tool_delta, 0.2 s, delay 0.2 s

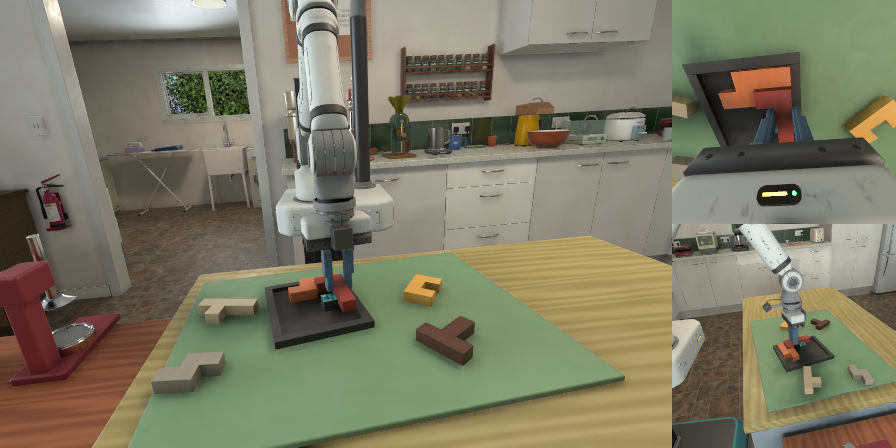R -10 268 530, -1 100 1, 96 0 27, 23. Camera 312, -2 29 96, 100 5 0

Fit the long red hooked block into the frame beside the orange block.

R501500508500500499492
